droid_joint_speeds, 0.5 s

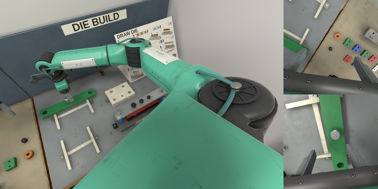R joints 71 22 -81 72 -106 87 -27, 685 -117 102, -2 0 -100, 97 -24 -2, 70. L joints 79 34 -75 98 -98 100 -109, 600 142 253, 0 0 -100, -15 99 0, 110. Torso joints 753. Base. Head -47 53. Camera 108 -54 686, 41 -44 -80, -73 -69 0

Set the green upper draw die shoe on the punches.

[0.00, -0.14, -0.01, -0.21, -0.02, -0.06, -0.06, 0.36, 0.00, 0.00, 0.00, 0.00, 0.00, 0.00, 0.00, 0.00, 0.000, 0.000, 0.000, 0.000, 0.00, 0.00]
